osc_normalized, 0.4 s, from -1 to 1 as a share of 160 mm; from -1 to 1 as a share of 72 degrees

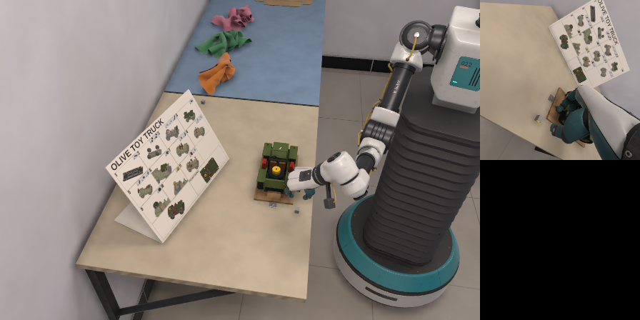R 524 -369 859, -28 -7 -96, 25 -97 0, 16, tips 15 25 124, 15 68 125, 6 44 74, -10 40 66, -22 39 60. Base. Camera 1391 -145 1877, -64 -32 -70, -44 90 -1

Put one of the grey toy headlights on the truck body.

[0.003, -0.003, -0.075, -0.004, 0.011, -0.016, 0.67, 0.000, 0.000, 0.000, 0.000, 0.000, 0.000, 0.000, 0.000, 0.000, 0.000, 0.000, 0.000, 0.000, 0.000, 0.000, 0.000, 0.000, 0.000]
